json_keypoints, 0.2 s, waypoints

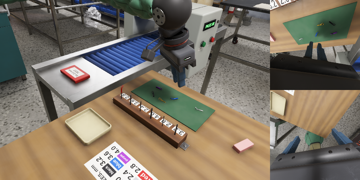R 620 -167 214, 0 0 -100, 0 -100 0, 110. L 1005 169 76, 27 12 -96, -40 92 0, 16. Camera 899 -298 365, -4 81 -58, 100 8 4
{"right": {"points": [620.1, -167.0, 334.3, 619.8, -102.1, 214.3, 619.7, -232.1, 214.4]}, "left": {"points": [972.9, 154.3, 190.7, 998.3, 185.2, 76.2, 1012.5, 152.5, 76.1]}}

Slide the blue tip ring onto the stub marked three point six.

{"right": {"points": [620.2, -166.5, 333.9, 620.0, -101.7, 213.8, 620.0, -231.7, 213.9]}, "left": {"points": [971.0, 154.3, 155.4, 1002.4, 186.2, 42.6, 1015.6, 153.1, 42.5]}}
